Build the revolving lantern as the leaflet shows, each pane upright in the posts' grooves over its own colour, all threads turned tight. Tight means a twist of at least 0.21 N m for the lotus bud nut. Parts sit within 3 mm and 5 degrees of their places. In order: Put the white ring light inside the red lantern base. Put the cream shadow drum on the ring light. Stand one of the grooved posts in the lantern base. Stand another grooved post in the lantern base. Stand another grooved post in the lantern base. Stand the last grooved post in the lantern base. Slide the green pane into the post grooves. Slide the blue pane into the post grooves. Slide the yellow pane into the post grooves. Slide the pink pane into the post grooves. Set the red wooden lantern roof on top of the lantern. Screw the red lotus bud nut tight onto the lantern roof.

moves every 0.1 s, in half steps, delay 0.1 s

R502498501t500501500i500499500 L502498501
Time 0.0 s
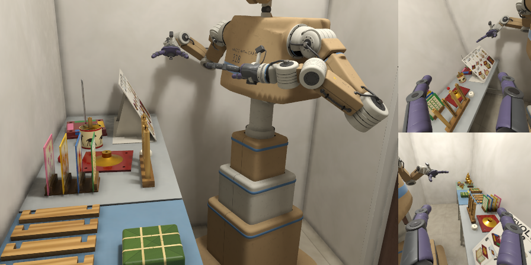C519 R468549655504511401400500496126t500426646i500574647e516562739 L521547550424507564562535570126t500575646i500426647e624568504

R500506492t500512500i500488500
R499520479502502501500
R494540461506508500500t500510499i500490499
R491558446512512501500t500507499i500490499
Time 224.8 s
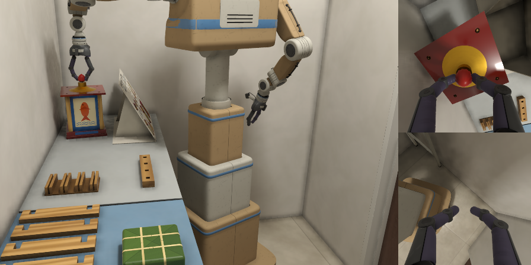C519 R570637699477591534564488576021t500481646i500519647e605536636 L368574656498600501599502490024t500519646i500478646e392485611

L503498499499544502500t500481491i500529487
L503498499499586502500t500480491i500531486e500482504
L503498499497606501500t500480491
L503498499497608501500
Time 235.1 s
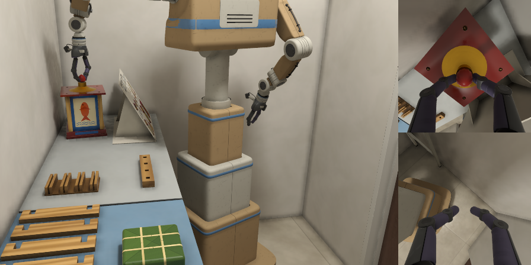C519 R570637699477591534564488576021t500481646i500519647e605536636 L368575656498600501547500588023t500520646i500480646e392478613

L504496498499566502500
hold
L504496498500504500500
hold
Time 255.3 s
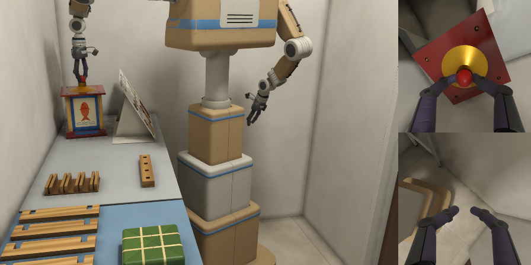C519 R570637699477591534564488576021t500481646i500519647e605536636 L368576656498600501476501403024t500520645i500479646e392482612

L504496500498612503500
L504494500499614502500
L504494500497614501500
L504496500496612502500e502500508
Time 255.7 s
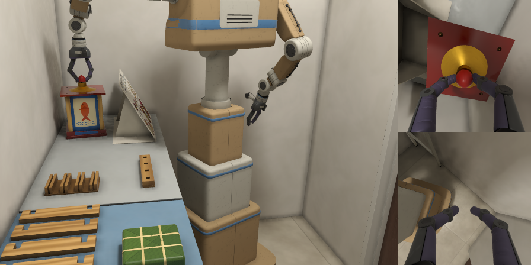C519 R570637699477591534564488576021t500481646i500519647e605536636 L367576656498600501412499452024t500520645i500480646e392479613

L504496500498612503500e503506499
L505496499499610502500e499506497
L505494499499610502500
L505496499498614503500e500500500
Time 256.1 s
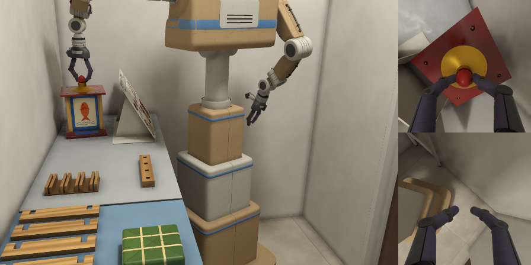C519 R570637699477591534564488576021t500481646i500519647e605536636 L367576656498600501405498531024t500520645i500480646e392479613

L505496499498612503500
L505494499499612502500e500502500
L505496499499604502500
L505496499499564502500e503506499
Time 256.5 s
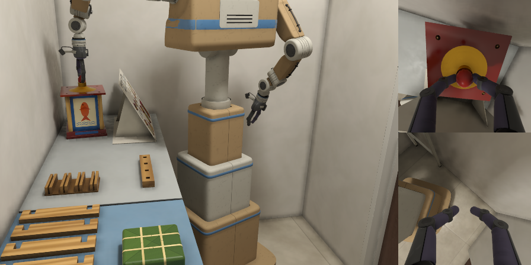C519 R570637699477591534564488576021t500481646i500519647e605536636 L367576656498600501460498592024t500520645i500480646e392478614

L505494499499524502500
hold
hold
L505496499500546500500
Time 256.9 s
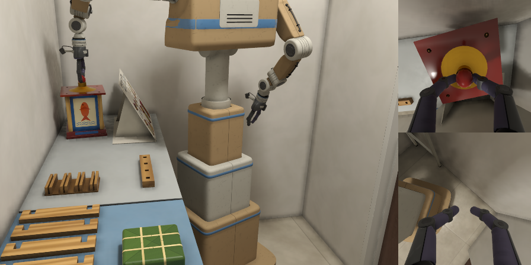C519 R570637699477591534564488576021t500481646i500519647e605535636 L367576656498600501488499599024t500520645i500480646e392479614

L505496499500584500500e501494503
L505494499499564502500
L505494499500524500500
hold
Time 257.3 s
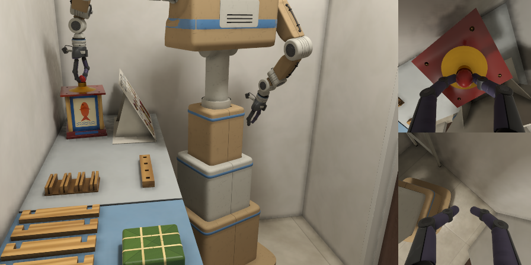C519 R570637699477591534564488576021t500481646i500519647e605536636 L367576656498600501527500596024t500520645i500480646e392478614

hold
L505496499499536502500e497510501
L505496499499566502500
L504496498500552500500
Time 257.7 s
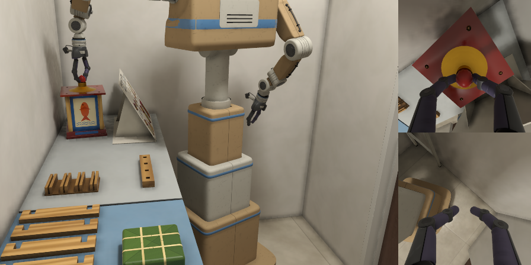C519 R570637699477591534564488576021t500481646i500519647e605536636 L367576656498600501538500593024t500520645i500479646e392479614

hold
hold
hold
L506496497500524500500
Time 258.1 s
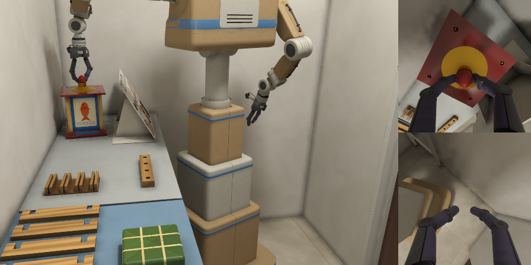C519 R570637699477591534564488576021t500481646i500519647e605536636 L367576656498600501557500582024t500520645i500479646e392478614

L506496497499544502500
L506496497499534502500
hold
hold
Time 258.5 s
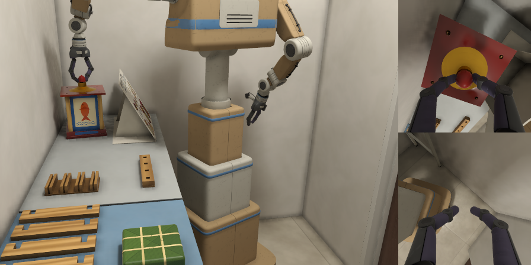C519 R570637699477591534564488576021t500481646i500519647e605536636 L367576656497600501572501569024t500520645i500480646e392477614

L505496496498536499500
L505496496498564499500
L506496494497552501500
Li500545472
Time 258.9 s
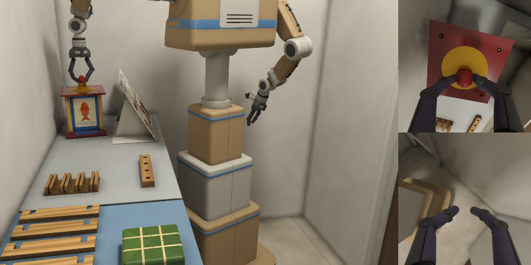C519 R570637699477591534564488576021t500481646i500519647e605536636 L368576656498600501586501550023t500519645i500480646e392476614

hold
L503496499500502500500
hold
Lt500475488i500536481
Lt500491497i500514496
Lt500501500i500499500
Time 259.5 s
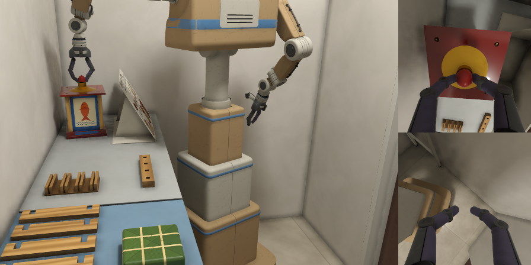C519 R570637699477591534564488576021t500481646i500519647e605536636 L368576656498600501590502543023t500519645i500480646e393476615

Lt500503500i500497500
Lt500505500i500496500
Lt500518501i500483500
Lt500521501i500479500
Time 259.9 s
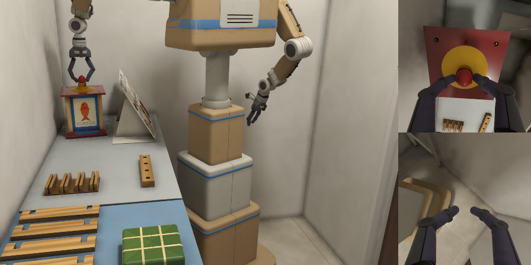C519 R570637699477591534564488576021t500481646i500519647e605536636 L368576656498600501591502542032t500525645i500476646e393476615

Lt500515500i500484500
hold
Lt500502500
hold
hold
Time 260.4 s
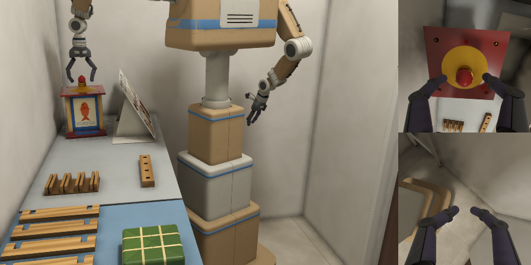C519 R570637699477591534564488576021t500481646i500519647e605536636 L368576656498600501591502542070t500543646i500457647e393476615

L504492498
L504478498
L503462499
L506440501
L517426503
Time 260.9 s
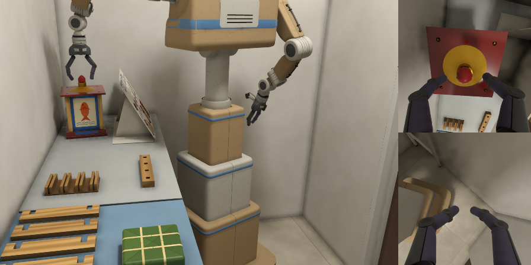C519 R570637699477591534564488576021t500481646i500519647e605536636 L368572656498600501591502542070t500544646i500457647e392473614

L540434507
L563452511
L583474515
L593490519
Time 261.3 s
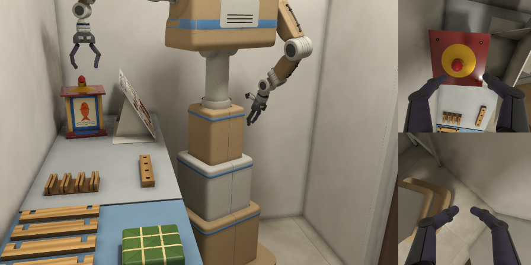C519 R570637699477591534564488576021t500481646i500519647e605536636 L375560657498600501591502542070t500544646i500457647e392465610

L593498519
L588498516
L566496510
L546494508
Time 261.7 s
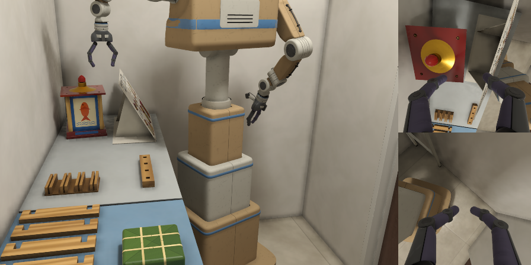C519 R570637699477591534564488576021t500481646i500519647e605536636 L394559661497600501591502542070t500544646i500457647e394464613

L523496504
hold
hold
hold
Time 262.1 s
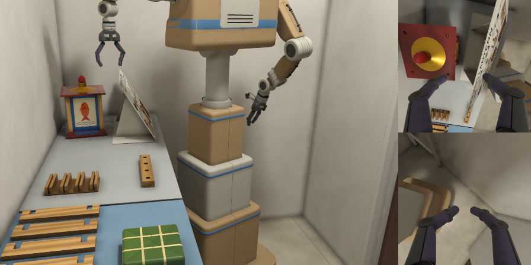C519 R570637699477591534564488576021t500481646i500519647e605536636 L400559663498600501591502542070t500544646i500457647e394464615

hold
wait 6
L504496498
hold
hold
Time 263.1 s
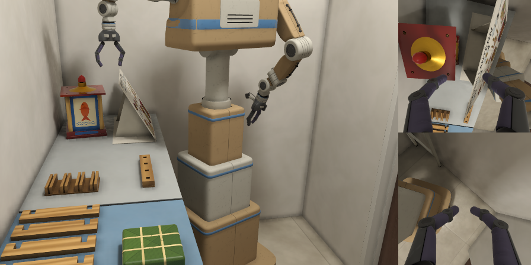C519 R570637699477591534564488576021t500481646i500519647e605536636 L400559662498600501591502542070t500544646i500457647e394464615

hold
hold
hold
hold
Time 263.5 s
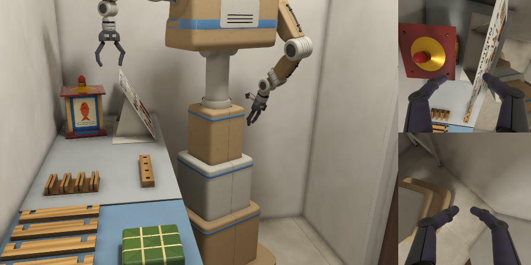C519 R570637699477591534564488576021t500481646i500519647e605536636 L400558662498600501591502542070t500544646i500457647e394464615

done
